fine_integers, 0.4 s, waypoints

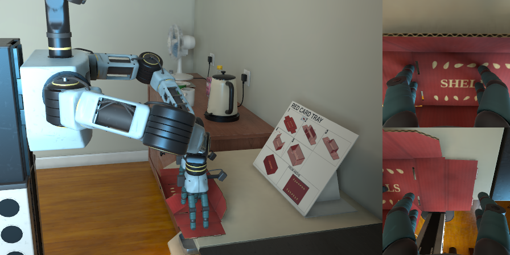R 403 -163 49, 0 6 -100, -2 -100 -6, 112, tips 19 -66 131, 19 66 131, -19 67 131, -19 -66 131. L 446 60 14, 0 1 -100, -3 -100 -1, 112, tips 18 66 130, 19 -67 131, -19 -66 131, -19 66 130. Base. Camera 121 -1181 658, 24 92 -31, 97 -25 3
40287,-16346,4888,-30855,316,-50,11170,1851,-6600,13109,1857,6619,13130,-1857,6657,13122,-1857,-6554,13114,44597,5956,1420,-31332,445,-72,11170,1839,6580,13044,1857,-6657,13120,-1857,-6644,13100,-1857,6598,13044,0,0,0

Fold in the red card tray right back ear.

47236,-20190,8710,-30881,318,-4,11141,1858,-6622,13101,1857,6645,13103,-1857,6579,13103,-1857,-6608,13117,44518,6076,579,-31207,492,-36,10096,1775,6261,13153,1857,-6221,13281,-1857,-6086,13306,-1857,6103,13331,-14,21,0
